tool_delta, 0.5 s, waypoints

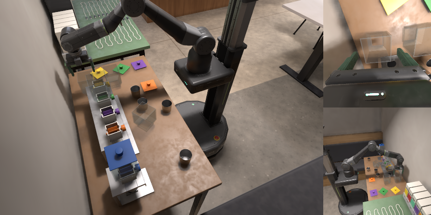R -466 753 927, 1 100 0, 95 -1 30, 108. Base. Camera 912, -1 76 65, 100 1 0

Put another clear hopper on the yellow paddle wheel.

R497500549 B500500500
